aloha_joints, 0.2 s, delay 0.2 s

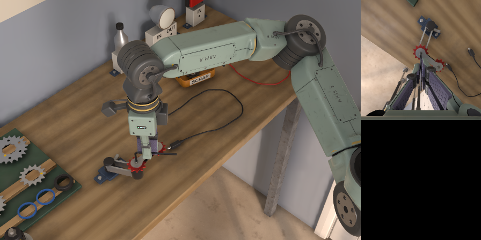R joints 51 115 -77 99 -63 98 34, 695 32 124, 0 0 -100, 32 -95 0, 3. Torso joints 547. Camera 361 633 940, 27 -63 -72, -92 -39 0
[0.893, 2.002, -1.339, 1.732, -1.106, 1.711, 0.598, 0.02, 0.547]

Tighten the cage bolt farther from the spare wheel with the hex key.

[0.873, 1.983, -1.326, 1.729, -1.117, 1.726, 0.875, 0.00, 0.546]
